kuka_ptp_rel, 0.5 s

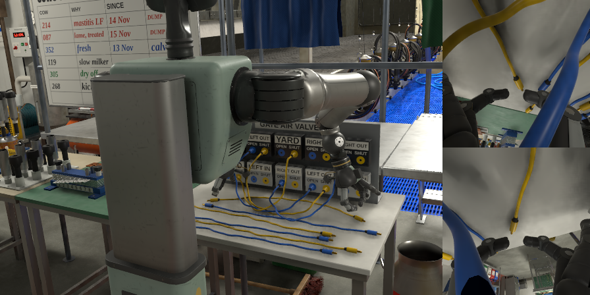R joints 88 21 -121 69 -77 -4 156, 584 -293 43, -3 -37 -93, 96 -26 7, 21, tips 0 -20 129, 23 102 129, 0 19 131, -23 103 129. L joints 90 18 -123 82 -76 -6 167, 548 227 40, 2 36 -93, -98 -18 -9, 21, tips 0 20 129, 23 -106 126, 0 -19 130, -23 -103 129. Torso joints 764. Base. Camera -842 -633 668, 83 50 -27, 50 -86 -6

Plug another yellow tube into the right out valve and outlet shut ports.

R: PTP_REL {A1 -1.67, A2 -4.18, A3 1.89, A4 -8.91, A5 -3.19, A6 4.18, A7 4.58}
L: PTP_REL {A1 -1.46, A2 -0.82, A3 1.58, A4 -5.59, A5 -2.23, A6 3.22, A7 4.53}
L: SET_index({index_x 0.0, index_y 3.0, index_z 3.9})
SET_base({forward -0.1, left -0.3, turn_left -0.07})
